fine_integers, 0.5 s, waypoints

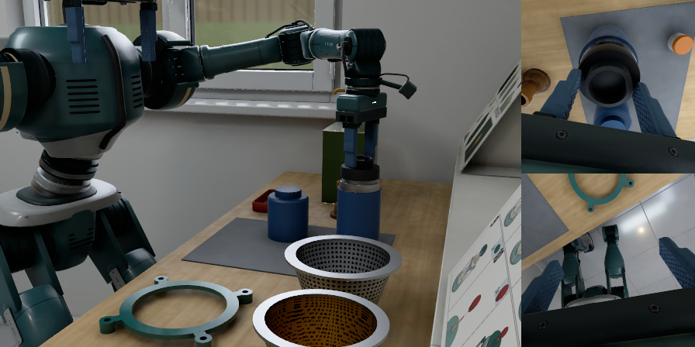R 377 -177 379, 0 0 -100, 0 -100 0, 110. L 549 247 177, 0 0 -100, -3 -100 0, 60. Base. Camera 1041 -704 399, -59 77 -23, 79 61 -1
37692,-17742,37861,-31409,0,-11,11000,54877,24713,17737,-31403,535,0,5996,0,0,0

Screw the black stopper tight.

37703,-17729,37821,-31410,0,-9,11000,54886,24718,17777,-27399,-15439,-77,5996,-4,5,0
